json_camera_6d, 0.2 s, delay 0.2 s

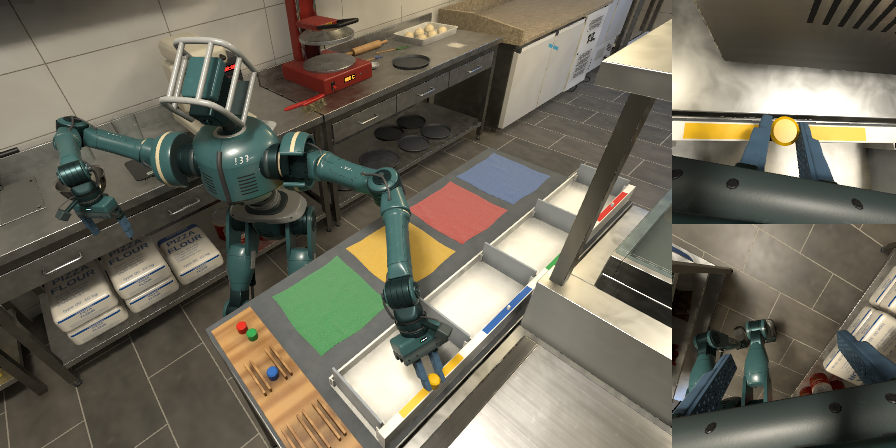R -675 24 1124, 9 75 65, -98 -5 19, 110. L 210 337 805, 35 93 14, -87 38 -32, 27. Base. Camera 876, -9 -75 -65
{"right": {"position": [-0.675, 0.024, 1.124], "rotation": [-0.176, 0.658, -0.732, -0.980, -0.049, 0.191], "gripper": 0.110}, "left": {"position": [0.210, 0.337, 0.805], "rotation": [0.348, 0.008, -0.938, -0.869, 0.378, -0.319], "gripper": 0.027}, "base": [0.000, 0.000, 0.000]}

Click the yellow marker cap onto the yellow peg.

{"right": {"position": [-0.675, 0.024, 1.124], "rotation": [-0.176, 0.658, -0.732, -0.980, -0.049, 0.191], "gripper": 0.110}, "left": {"position": [0.211, 0.343, 0.810], "rotation": [0.348, 0.009, -0.937, -0.869, 0.378, -0.319], "gripper": 0.000}, "base": [0.000, 0.000, 0.000]}
